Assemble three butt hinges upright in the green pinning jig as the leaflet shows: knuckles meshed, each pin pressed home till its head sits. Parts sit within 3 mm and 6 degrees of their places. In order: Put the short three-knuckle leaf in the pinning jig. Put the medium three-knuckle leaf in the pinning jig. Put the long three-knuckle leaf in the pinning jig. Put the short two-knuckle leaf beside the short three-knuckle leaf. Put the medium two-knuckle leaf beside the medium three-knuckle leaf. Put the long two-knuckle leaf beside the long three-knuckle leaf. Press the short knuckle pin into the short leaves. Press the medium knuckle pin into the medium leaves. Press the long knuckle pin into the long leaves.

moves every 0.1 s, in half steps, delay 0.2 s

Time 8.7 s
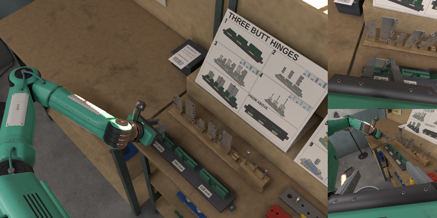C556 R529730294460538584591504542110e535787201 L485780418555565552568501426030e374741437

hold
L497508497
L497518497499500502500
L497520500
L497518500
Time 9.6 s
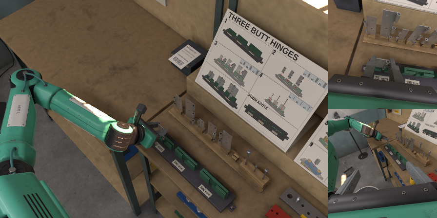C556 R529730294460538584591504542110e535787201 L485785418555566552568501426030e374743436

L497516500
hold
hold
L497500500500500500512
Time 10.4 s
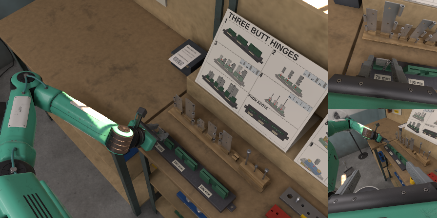C556 R529730294460538584591504542110e535787201 L484790418555566551567501426042e373745435

L500480497
L501466498e506482505
L520454504
L546450504
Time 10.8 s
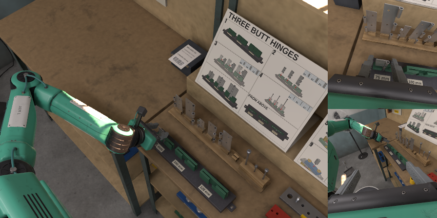C556 R529730294460538584591504542110e535787201 L484787418555566551568501426042e374745436

L575460497
L595470488500500500506
L603478473e619508500
L600480464e620504493
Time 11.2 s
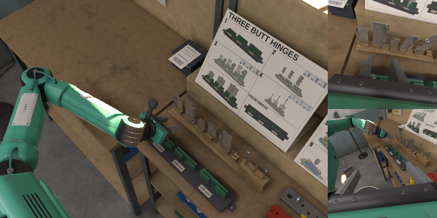C556 R529730294460538584591504542110e535787201 L497779418555566551568501426044e384743438

L593494473e601508488
L581508490e581510484
L556518505
L531520513
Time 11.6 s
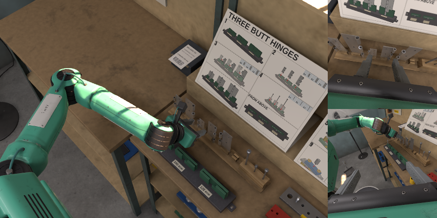C556 R530731294460538584591504542110e535787201 L518777412555566552568501426048e408744436

L511512512
hold
hold
hold
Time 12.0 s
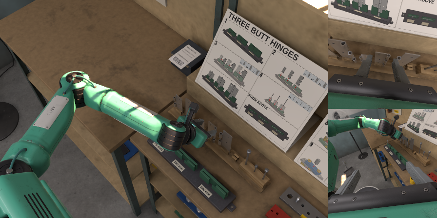C556 R529731294460538584591504542110e534787201 L525780414555566552568501426048e415746434

L503506505
L509514510
L514518514
L514520517
L513518516
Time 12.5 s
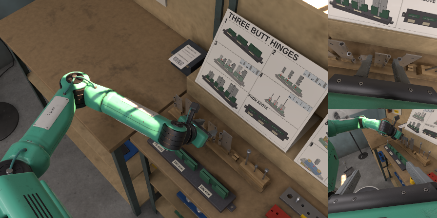C556 R529731294460538584591504542110e534787201 L526782415555566552568501426048e415747434

L511514512
L505506507
L500502503
hold
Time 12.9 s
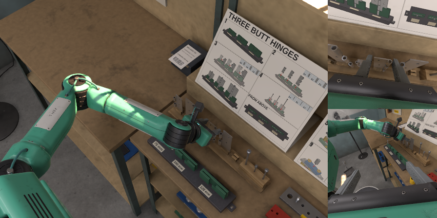C556 R529731294460538584591504542110e534787201 L529786419555566552568501426048e416749433

L497498500498500499460
L497498500498500499460
L497498500500500500490
L498498499501500498490
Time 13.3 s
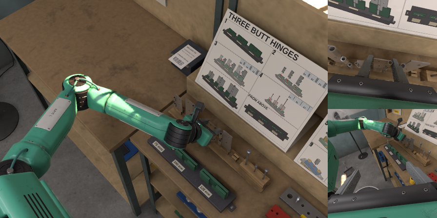C556 R529731294460538584591504542110e534787201 L530786419555566551567501426041e416749433

L498494499501500498490
L498474499500500500500
L495454496
L475446480
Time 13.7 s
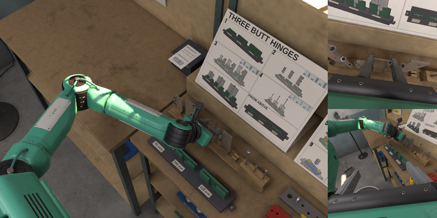C556 R529731294460538584591504542110e534787201 L530786419556565552567501426040e416749433

L455452463e487476510
L447462461
L449474468
L449482473
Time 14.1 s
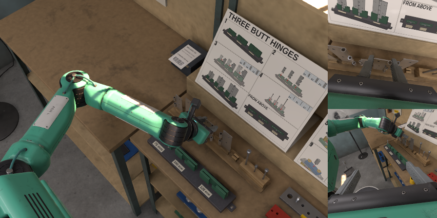C556 R529731294460538584591504542110e534787201 L525776415556565551567501426040e415745435

L449484471
L437488460
L429492451
L440498456e485500503
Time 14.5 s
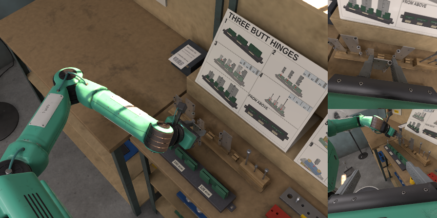C556 R529731294460538584591504542110e535787201 L515772408556565551567501426040e410743436

L462502468
L482502485
L494502495
hold
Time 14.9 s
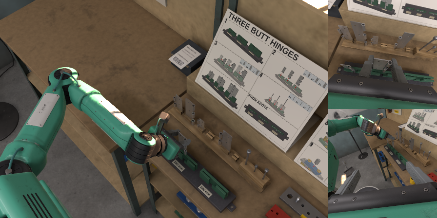C556 R529730294460538584591504542110e534787201 L503771400556565551568500426040e406744436

hold
L497508497
L498518499
L497522500
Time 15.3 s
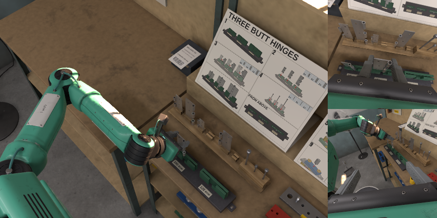C556 R529731294460538584591504542110e534787201 L502772399555566551568501426040e406744436

L497520500
L496522502
L496528502
L496532502
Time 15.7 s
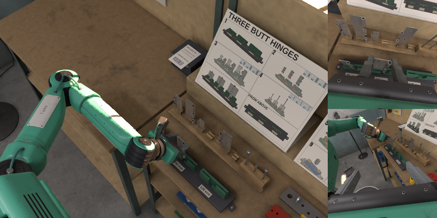C556 R529731294460538584591504542110e534787201 L502776399555565551568501426040e406746436

L497530500
L498518499
L498506499
hold
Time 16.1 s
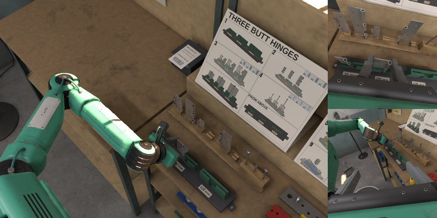C556 R529731294460538584591504542110e534787201 L502783399555566551568501426040e404750435

L498500499500500500500
L497500500500500500511
hold
hold
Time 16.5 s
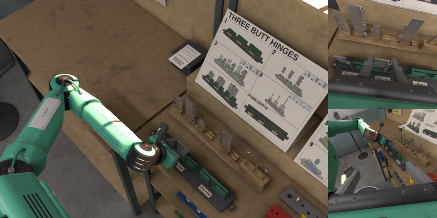C556 R529731294460538584591504542110e534787201 L502784399555565552568501426041e404750435

L498498499
L498496499
L498484499
L499470502e506480505
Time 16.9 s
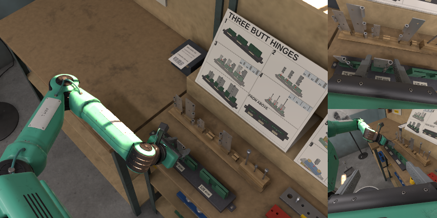C556 R529731294460538584591504542110e534787201 L502784399555565552568501426051e404751435

L504454514e500470510
L509448533e488466511
L510456563e467466512
L505470588500500500505
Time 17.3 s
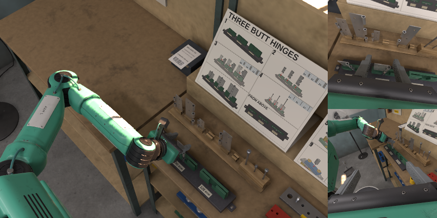C556 R529731294460538584591504542110e535788201 L503777401556565552567501426051e405747436

L494478599
L486480598
L493492590
L507508576
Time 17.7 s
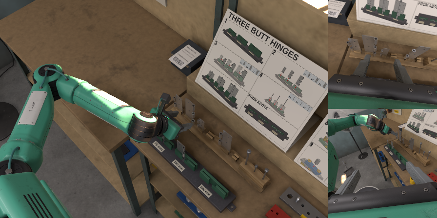C556 R529731294460538584591504542110e534787201 L504771420555566552568501426056e395741438

L515518551
L515518526e504500501
L508510509
hold
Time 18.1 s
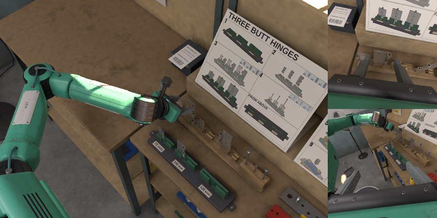C556 R529731294460538584591504542110e534787201 L505773434555566551568501426056e387739438

hold
hold
L505506504
L511514509
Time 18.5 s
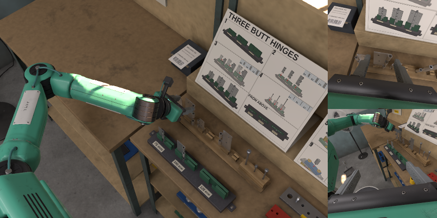C556 R529730294460538584591504542110e535787201 L506774435555565552568501426056e388739438

L515518513
L517520517
L514518517
L511514512
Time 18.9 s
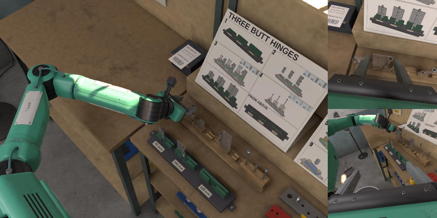C556 R529731294460538584591504542110e535787201 L509777437555566552568501426056e390740438

L505506504
hold
L498498499
L498498499500500500460
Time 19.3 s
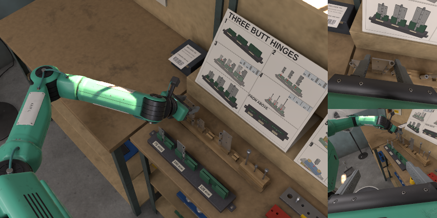C556 R529730294460538584591504542110e535787201 L511780439555566552568501426056e391742438

L498498499500500500460
L498498499500500500460
L497498500501500498490
L497486500500500497490
L498462499498500499490
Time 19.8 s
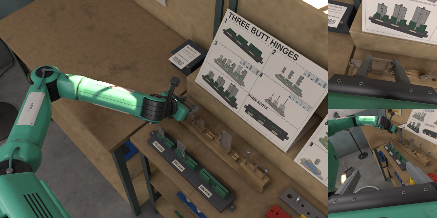C556 R529731294460538584591504542110e535787201 L511780439555566552568501426050e391742438

L491446490500500500500
L474444475
L470450452e495478503
L480462427
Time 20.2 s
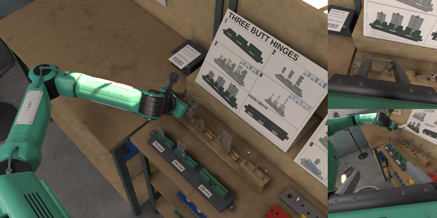C556 R529731294460538584591504542110e535787201 L510773438555566551568501426049e391740438

L506476411
L534486409
L551490407
L555490405e609504484
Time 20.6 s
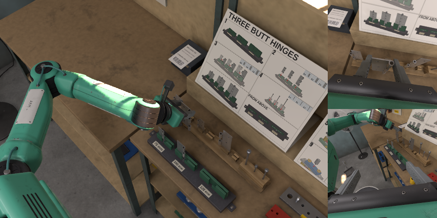C556 R529730294460538584591504542110e535787201 L508765423556565552568501426049e394737439

L554490407e609500478
L553488408e607502472
L548490407e605504465
L545490408e600496461
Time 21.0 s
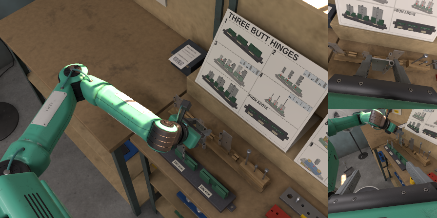C556 R529731294460538584591504542110e535787201 L520764403555565552568501426049e417739435

L526492412e582474467
L498496418e562450476
L477500434e537448487
L472502459e520456491
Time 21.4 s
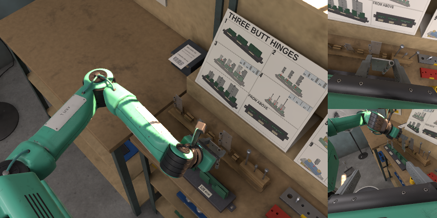C556 R530731294460538584591504542110e535787201 L528762384556565552568501427049e437737428

L477502478e508466499
Re506502502 Le503484500
hold
hold
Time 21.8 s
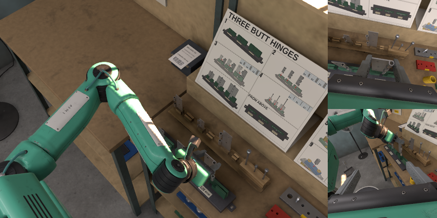C556 R529731294460538584591504542110e535788201 L524764376556565552568501426049e443727426

hold
hold
hold
L496496502
hold
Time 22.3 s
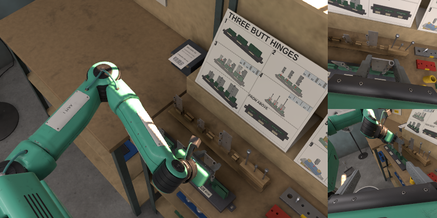C556 R529731294460538584591504542110e534787201 L524763376556565552568501426049e443726426

hold
hold
L496508499
L494516501
L496518502500502500500
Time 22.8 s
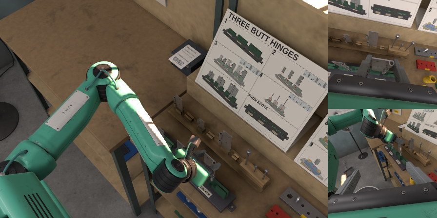C556 R529731294460538584591504542110e534787201 L524763376556565552568501426049e443726426

L496516502
L496518502500500500500
L494520501
L496528502
